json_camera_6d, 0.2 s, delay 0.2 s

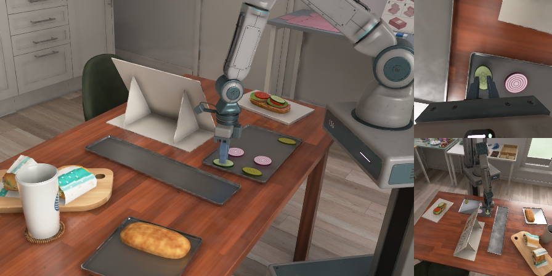R 51 59 1420, -6 89 45, 25 -42 87, 16. Base. Camera 717, 5 -89 -45
{"arm": {"position": [0.051, 0.059, 1.420], "rotation": [-0.966, -0.161, 0.204, 0.254, -0.419, 0.872], "gripper": 0.016}, "base": [0.000, 0.000, 0.000]}

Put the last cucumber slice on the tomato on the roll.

{"arm": {"position": [0.052, 0.065, 1.424], "rotation": [-0.968, -0.153, 0.200, 0.247, -0.423, 0.872], "gripper": 0.016}, "base": [0.000, 0.000, 0.000]}
